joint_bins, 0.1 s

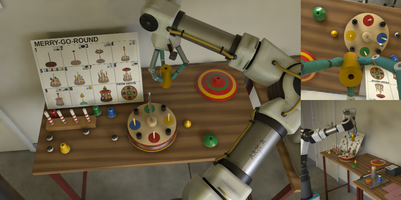R joints 131 55 -100 110 114 -101 -7, 543 -279 286, 0 0 -100, 47 88 0, 30, tips 0 -21 198, 19 10 199, -19 11 199. Torso joints 262. Base. Camera -40 -152 979, 58 -7 -81, -18 -98 -4

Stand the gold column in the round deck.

130 123 130 128 132 128 134 23 128 128 128 128 128 128 128 128 128 128 128 128 128
